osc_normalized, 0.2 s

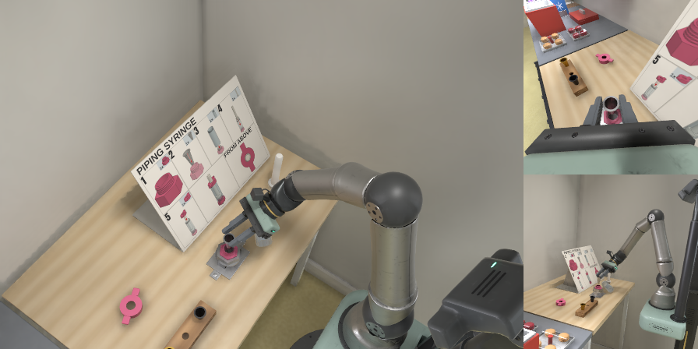R 459 38 133, 40 70 -59, 87 -50 0, 30. Camera 147 532 1300, 25 -50 -83, -83 -56 8

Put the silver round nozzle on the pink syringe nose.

[-0.007, -0.006, -0.012, 0.000, 0.000, 0.000, 0.55]
